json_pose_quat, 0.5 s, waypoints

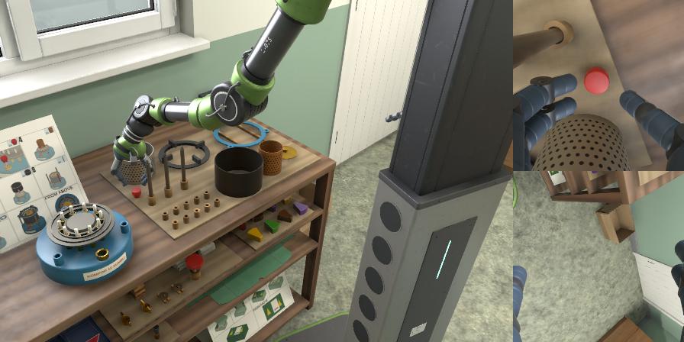R 212 -215 226, 55 3 -84, 84 5 55, 126, tips 0 -75 146, 12 74 147, -12 74 147. L 532 507 72, -1 0 -100, 18 98 0, 38, tips 0 28 146, 12 -27 146, -12 -27 147. Base. Camera -645 700 909, 73 -38 -57, -43 -90 3
{"right": {"position": [0.212, -0.215, 0.226], "rotation": [0.197, 0.659, 0.696, 0.206], "gripper": 0.126, "thumb": [0.000, -0.075, 0.146], "index": [0.012, 0.074, 0.147], "middle": [-0.012, 0.074, 0.147]}, "left": {"position": [0.532, 0.507, 0.072], "rotation": [0.004, -0.089, -0.996, 0.001], "gripper": 0.038, "thumb": [0.000, 0.028, 0.146], "index": [0.012, -0.027, 0.146], "middle": [-0.012, -0.027, 0.147]}, "base": [0.000, 0.000, 0.000]}

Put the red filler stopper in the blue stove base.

{"left": {"position": [0.531, 0.506, 0.067], "rotation": [0.000, -0.098, -0.995, 0.002], "middle": [-0.012, -0.026, 0.146]}}
